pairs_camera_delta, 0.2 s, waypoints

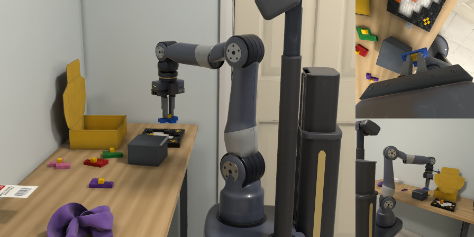R -34 -17 1768, 0 97 25, 83 -14 54, 15. Base. Camera 585, -1 -97 -26

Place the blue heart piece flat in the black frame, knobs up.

position x=-10 y=+6 z=+60 rotation rx=+0.4 ry=-14.0 rz=-3.7 grip=-15 | base forward=+0 left=+0 turn_left=+0.0
